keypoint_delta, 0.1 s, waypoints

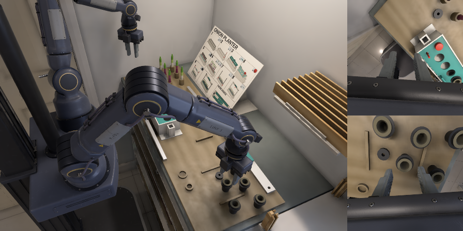R 190 752 496, 0 100 0, 60 0 -80, 46. L -198 640 1113, -1 100 0, 91 0 -40, 32. Base. Camera 854, 0 69 73, 100 0 0

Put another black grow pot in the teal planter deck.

R501506500502500500501499499 L500500500 B501501500
